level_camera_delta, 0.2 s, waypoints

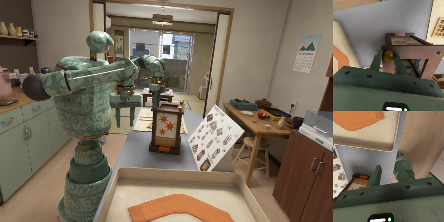R -144 285 702, 0 100 0, -93 0 -38, 40. L -37 286 1002, -1 100 0, 34 0 94, 33. Base. Camera 1405, 2 30 95, 100 -7 0

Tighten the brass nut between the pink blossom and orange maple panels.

R500500500 L500501500499475499500 B500500500
